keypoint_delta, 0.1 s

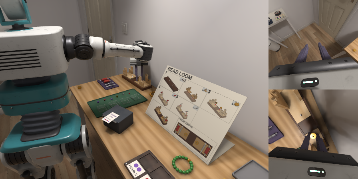R 27 536 1174, 0 100 1, 100 0 -9, 26. L -829 272 1090, -2 71 70, 100 0 4, 46. Camera 586, -1 47 88, 100 2 0

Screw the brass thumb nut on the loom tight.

R500499500485500501515500497 L500500500500500500500500500
